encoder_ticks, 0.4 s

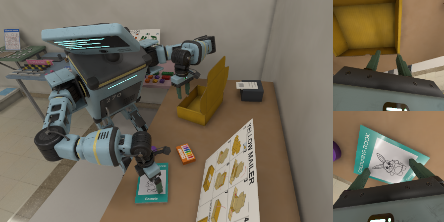R joints 122 30 -94 83 90 -85 -33, 593 -169 21, 0 1 -100, 100 -9 0, 110. L joints 129 56 -79 133 103 -99 77, 380 224 137, 0 0 -100, 0 -100 0, 45. Torso joints 307. Base. Camera 1033 -352 720, -65 45 -62, 64 76 -12
3438,2394,983,2987,3069,1078,1675,110,3517,2689,1152,3556,3224,916,2928,45,307,0,0,2048

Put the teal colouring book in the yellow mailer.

3432,2391,981,2987,3060,1080,1717,110,3517,2689,1152,3554,3224,916,2927,45,307,0,0,2048
